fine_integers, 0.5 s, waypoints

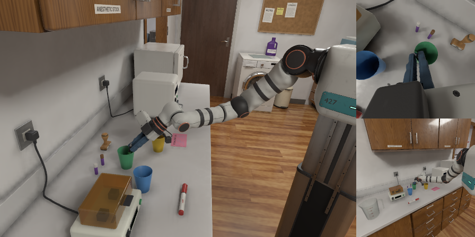R 533 -503 109, 66 -31 -68, -8 -93 35, 8. Camera 883 182 600, -58 -70 -43, -78 62 5
53318,-50263,10856,25903,733,10046,809

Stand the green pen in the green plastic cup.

53327,-50325,10658,25912,730,10044,3583
